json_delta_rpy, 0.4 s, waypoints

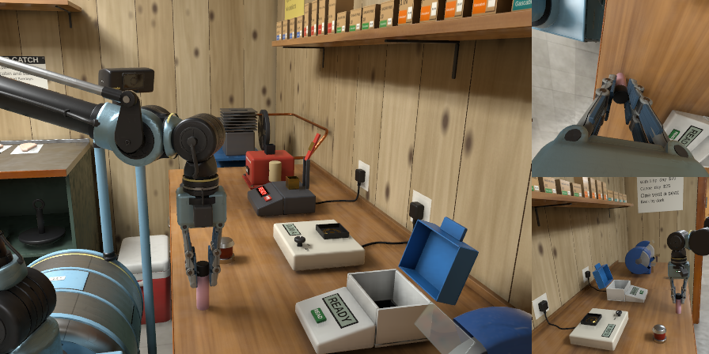R 402 386 937, 1 -1 -100, -1 100 -1, 22. Camera 1171 338 1325, -94 20 -26, 21 98 1

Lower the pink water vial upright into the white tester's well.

{"arm": {"position": {"x": 0.6, "y": 0.0, "z": 6.3}, "grip": 0.12}}
